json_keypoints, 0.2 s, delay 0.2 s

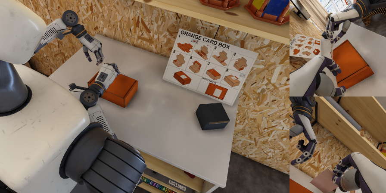R 513 112 181, 84 6 -54, 54 6 84, 0, tips 16 40 123, 24 52 125, 6 51 125, -10 43 56, -22 42 51. L 543 261 146, 1 -5 -100, -12 99 -5, 35, tips 15 -22 124, 23 -72 125, 6 -72 125, -10 -40 66, -21 -39 60. Base. Camera -32 -313 823, 58 27 -77, 50 -86 8
{"right": {"points": [412.6, 104.7, 246.5, 507.6, 111.5, 172.8, 518.4, 112.6, 189.6], "thumb": [15.9, 40.4, 123.3], "index": [24.0, 52.4, 124.5], "middle": [6.4, 51.1, 125.0], "ring": [-10.0, 42.9, 56.0], "little": [-22.1, 42.0, 50.5]}, "left": {"points": [542.1, 267.6, 265.5, 539.5, 288.2, 144.2, 545.9, 234.1, 147.2], "thumb": [15.2, -22.3, 124.1], "index": [23.2, -71.7, 125.1], "middle": [6.4, -72.0, 125.1], "ring": [-10.0, -40.1, 66.2], "little": [-21.3, -39.2, 59.8]}, "base": [0.0, 0.0, 0.000]}

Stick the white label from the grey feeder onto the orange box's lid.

{"right": {"points": [415.5, 106.5, 229.6, 510.8, 110.8, 156.1, 521.5, 113.0, 172.9], "thumb": [17.4, 48.1, 120.9], "index": [23.0, 48.5, 122.9], "middle": [5.8, 46.4, 122.8], "ring": [-10.2, 42.7, 55.9], "little": [-21.5, 41.6, 50.8]}, "left": {"points": [556.5, 229.7, 265.6, 554.0, 250.4, 144.3, 560.2, 196.2, 147.2], "thumb": [15.3, -22.2, 124.0], "index": [23.2, -71.4, 125.3], "middle": [6.4, -71.6, 125.3], "ring": [-10.1, -40.1, 66.0], "little": [-20.6, -38.7, 59.9]}}
